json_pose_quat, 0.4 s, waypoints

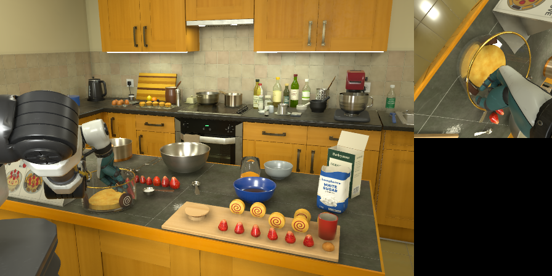R 613 -235 74, -10 -68 -73, 57 56 -60, 5, tips 15 33 124, 16 62 125, 6 44 74, -10 40 66, -22 39 59. Base. Camera -592 -362 557, 96 -14 -25, -15 -99 -1
{"arm": {"position": [0.613, -0.235, 0.074], "rotation": [0.067, 0.298, 0.880, -0.363], "gripper": 0.005, "thumb": [0.015, 0.033, 0.124], "index": [0.016, 0.062, 0.125], "middle": [0.006, 0.044, 0.074], "ring": [-0.010, 0.040, 0.066], "little": [-0.022, 0.039, 0.059]}, "base": [0.000, 0.000, 0.000]}

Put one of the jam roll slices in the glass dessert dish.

{"arm": {"position": [0.602, -0.280, 0.134], "rotation": [0.030, 0.404, 0.853, -0.328], "gripper": 0.003, "thumb": [0.015, 0.035, 0.124], "index": [0.016, 0.060, 0.124], "little": [-0.021, 0.039, 0.059]}}
